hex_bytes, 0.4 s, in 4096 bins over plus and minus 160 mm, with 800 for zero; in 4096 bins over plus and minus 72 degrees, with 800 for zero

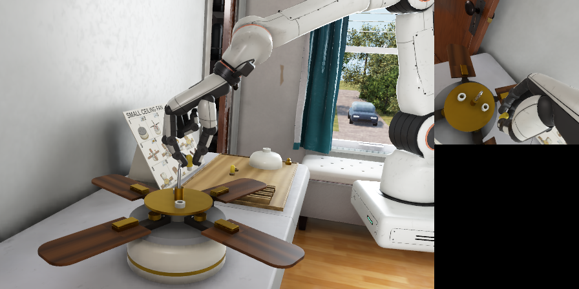R -49 229 841, 4 100 1, -100 4 1, 6, tips 22 53 176, 33 81 178, 8 79 178, -15 61 80, -31 60 72. Base. Camera 432, 1 23 97, 100 -5 0

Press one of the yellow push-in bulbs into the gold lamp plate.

9DD88E88A7EF7FB75EFFF800800800800800800800800800800800800800800800800800800
